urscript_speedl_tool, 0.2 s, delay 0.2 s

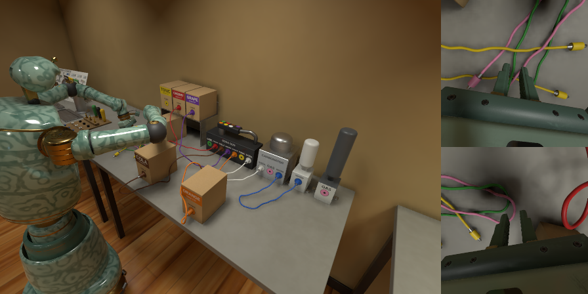R -338 655 1090, 2 100 8, 99 -1 -17, 20. L -516 665 1204, 30 95 -7, -20 -1 -98, 18. Base. Camera 732, 2 51 86, 100 -4 0

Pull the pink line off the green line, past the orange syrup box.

speedl(in_tool([0.002, 0.001, 0.000, 0.00, 0.00, 0.00]), a=5) # right
rq_move(208) # right
speedl(in_tool([0.000, 0.000, 0.000, 0.00, 0.00, 0.00]), a=5) # left
rq_move(212) # left
set_base([0.000, 0.000, 0.00])
